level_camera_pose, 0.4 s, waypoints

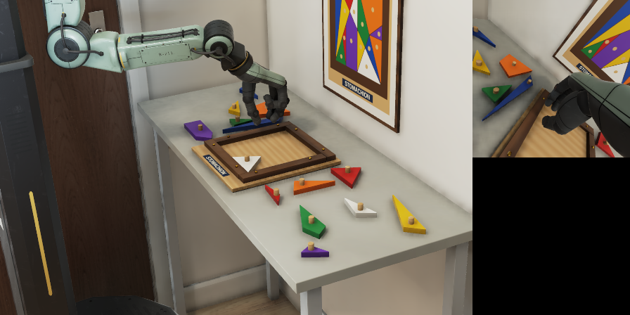R 24 764 1833, 0 100 0, 88 0 48, 22, tips 19 35 149, 31 77 150, 9 77 150, -13 49 80. Base. Camera 834, -3 43 90, 100 6 0
R506691708500600500588500548022t500500500i500500500m500500500r500500500 B500500500

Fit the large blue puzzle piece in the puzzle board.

R514695733500600501586500550022i500499500m500499500r500500499
